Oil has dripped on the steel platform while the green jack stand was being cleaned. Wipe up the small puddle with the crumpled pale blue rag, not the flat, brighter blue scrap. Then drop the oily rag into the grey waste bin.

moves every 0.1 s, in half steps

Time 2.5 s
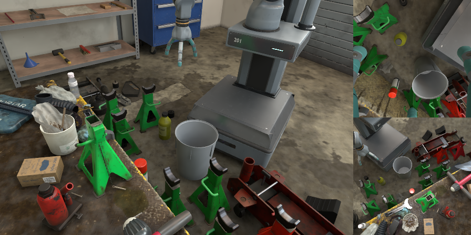C537 R508619529500600500583500445142t500418647i571541647m429541647e518478529

R500498500t500501500i499500500m501500500
R497498497500510500500t500512500i490494500m510494500
R492494491502524499500
R484490483504536499500t500511499i491495499m509495499
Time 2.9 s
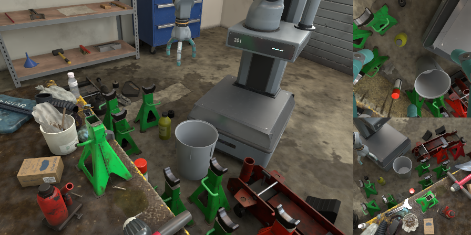C537 R507619528500600501579500439126t500429647i561535647m439535647e518478528

R478488477504542501500t500507499i491495499m509495499
R472484469503544503500t500506500i490495500m510495500
R466482465503542505500t500505500i490494500m510494500
R462480460502542507500t500505500i489494500m511494500
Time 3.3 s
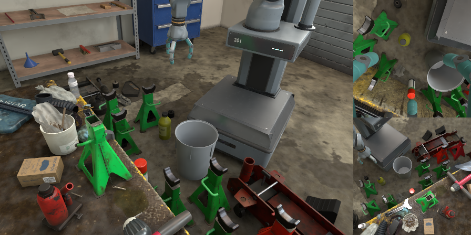C537 R503616523499600503562503421104t500437647i550529647m450529647e519477523

R460478459502542507500t500507500i490494500m510494500
R459478457502542509500t500508500i490494500m510494500
R458478458502542509500t500509500i490494500m510494500
R460478459500544508500t500509500i490494500m510494500
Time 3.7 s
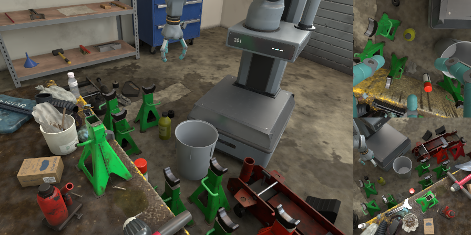C537 R496613516495600505541506409079t500447647i538522647m462522647e521475518

R460478459498544508500t500509500i490494500m510494500
R460478459497544510500t500510500i490494500m510494500
R459478457495544509500t500512500i496497500m504497500
R458478458495546509500t500512500i496497500m504497500
